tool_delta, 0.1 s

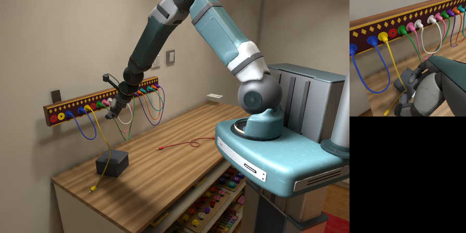R -277 405 986, -53 79 -32, -1 37 93, 16, tips 17 25 107, 17 69 108, 6 43 74. Base. Camera 1506, 0 37 93, 100 0 0

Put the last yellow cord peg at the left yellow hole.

R457493541499486471501t501500500i500500500m500500500 B500500500
